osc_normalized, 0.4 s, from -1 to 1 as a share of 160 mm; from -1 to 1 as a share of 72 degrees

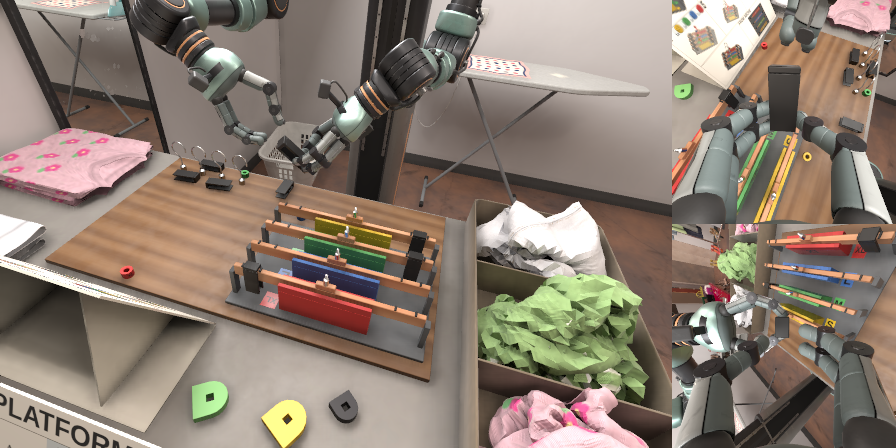R 596 3 1116, -13 71 -69, 35 -61 -71, 32, tips 0 -25 145, 12 24 147, -12 24 146. L 573 66 1061, 35 -61 -71, -87 -50 0, 17, tips 0 17 145, 12 -18 146, -12 -16 146. Base. Camera 1081 357 1397, -70 -30 -64, -44 90 6

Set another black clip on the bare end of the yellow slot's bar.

[0.000, 0.009, 0.003, -0.002, 0.000, 0.000, 0.49, 0.000, 0.000, 0.000, 0.000, 0.000, 0.000, 0.000, 0.000, 0.000, -0.002, 0.009, 0.000, 0.000, -0.002, 0.000, 0.96, 0.000, 0.000, 0.000, 0.000, 0.000, 0.000, 0.000, 0.000, 0.000, -0.077, 0.483, 0.108]
